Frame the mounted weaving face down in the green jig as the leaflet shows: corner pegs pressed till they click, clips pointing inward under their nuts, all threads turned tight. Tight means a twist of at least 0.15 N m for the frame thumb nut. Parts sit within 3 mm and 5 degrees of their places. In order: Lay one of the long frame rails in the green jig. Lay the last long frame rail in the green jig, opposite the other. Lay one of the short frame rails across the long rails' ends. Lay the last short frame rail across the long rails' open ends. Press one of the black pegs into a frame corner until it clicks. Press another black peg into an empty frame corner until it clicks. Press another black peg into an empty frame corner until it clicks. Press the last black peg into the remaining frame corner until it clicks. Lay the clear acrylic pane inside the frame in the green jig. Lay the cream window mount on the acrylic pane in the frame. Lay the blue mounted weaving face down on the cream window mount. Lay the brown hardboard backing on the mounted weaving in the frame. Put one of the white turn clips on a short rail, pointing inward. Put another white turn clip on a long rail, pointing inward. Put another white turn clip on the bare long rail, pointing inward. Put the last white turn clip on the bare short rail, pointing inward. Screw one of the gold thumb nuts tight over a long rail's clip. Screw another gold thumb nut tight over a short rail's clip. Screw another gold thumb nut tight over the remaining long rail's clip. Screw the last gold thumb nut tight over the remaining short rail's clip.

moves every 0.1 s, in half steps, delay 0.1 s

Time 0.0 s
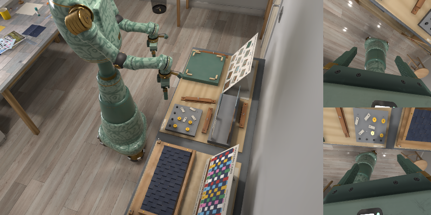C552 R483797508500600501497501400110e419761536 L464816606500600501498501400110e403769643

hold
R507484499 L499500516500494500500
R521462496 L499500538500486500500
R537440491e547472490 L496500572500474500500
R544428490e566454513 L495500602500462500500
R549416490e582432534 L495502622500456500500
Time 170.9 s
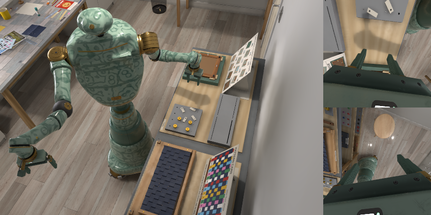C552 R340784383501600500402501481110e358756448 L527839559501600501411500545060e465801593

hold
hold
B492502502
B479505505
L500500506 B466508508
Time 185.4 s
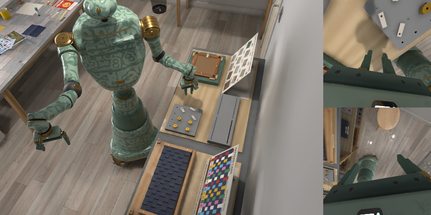C552 R349785413501600500403501476110e364757478 L517857545501600500404501472029e470815598

L455514395499484501500
L463524415500488500500
L479534453500492500500
L491532483
L499518499
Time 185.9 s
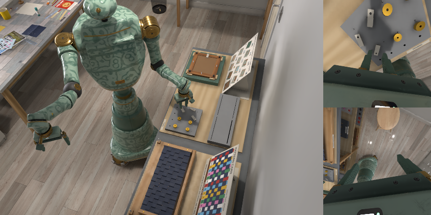C552 R349785413501600500403501476110e364757478 L509863527500600501407500463029e468817586

hold
hold
hold
hold
hold
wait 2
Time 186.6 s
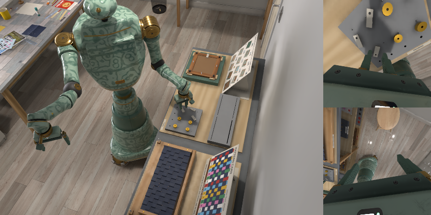C552 R349785413501600500403501476110e364757478 L509864527500600500407500463029e469817586

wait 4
L500510500
L500520500499500499500
L500534500
L499544501
L499540501
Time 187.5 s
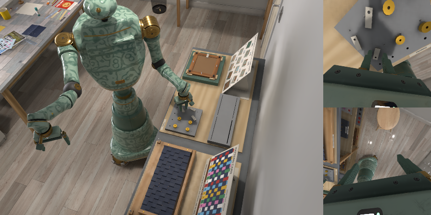C552 R349785413501600500403501476110e364757478 L509871527501600500407500463029e470817589

L500526500
L500512500
L500504500
hold
hold
L500498500500502500479
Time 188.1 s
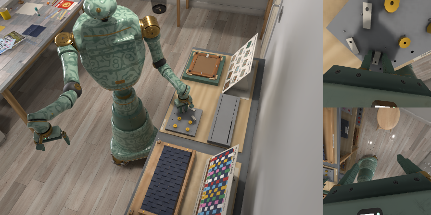C552 R349785413501600500403501476110e364757478 L510875527501600500407500463029e471817589

hold
L499500501500500500500
hold
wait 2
L500482500
L501462507500498500500
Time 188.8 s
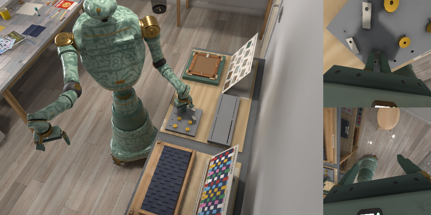C552 R349785413501600500403501476110e364757478 L509874527501600500407500464015e471817589

L510452535500492500500
L520450571500484500500
L529462602500478500500
L531478619501474501500
L533486626501474501500
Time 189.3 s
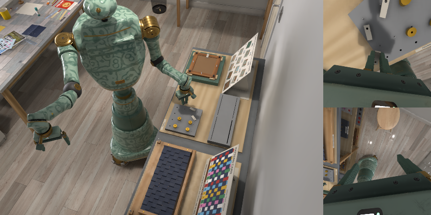C552 R349785413501600500403501476110e364757478 L514863543501600499412500453015e466815600

L536486626501472501500
L536484626503472500500
L534486627501472499500
L534486624500474500500
L534484627500472500500e490470552
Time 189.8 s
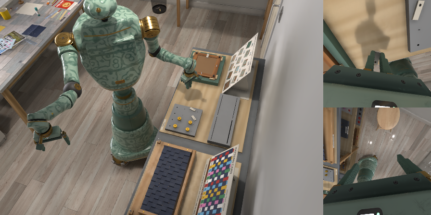C552 R349785413501600500403501476110e364757478 L523859576501600499426500432015e463808619

L534484624500472500500e492472545
L531486622503474500500e496472541
L533486623503474500500e503472540
L533486623500472500500e506472537
L534484627500472500500e511472534
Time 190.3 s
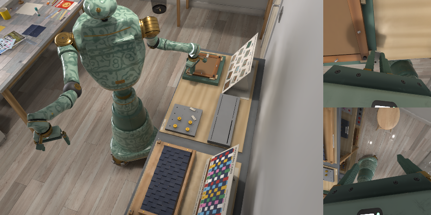C552 R349785413501600500403501476110e364757478 L532855608500600500445500416015e462801630

L534486624501474499500e516474530
L531496616501474499500e520480523
L527510600501478499500e524488513
L516524564503486500500e517500500
L507532527
